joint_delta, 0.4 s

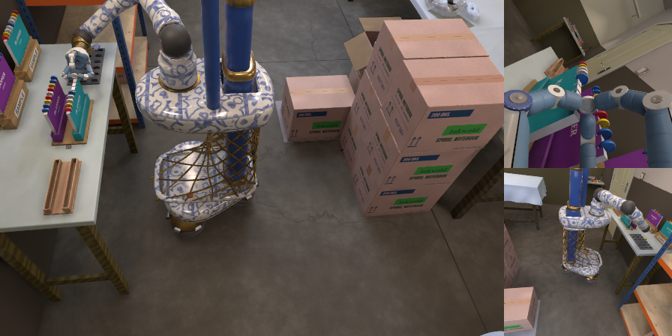R joints 73 83 55 95 17 78 -69, 443 -16 923, -3 100 5, 85 0 53, 17, tips 0 -16 132, 13 9 133, -16 9 131. Torso joints 513. Base. Camera -21 1178 1915, -12 -58 -80, -99 12 6

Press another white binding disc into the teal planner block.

R496510493492495501495485t500501499i498499499m503499499 B500500500
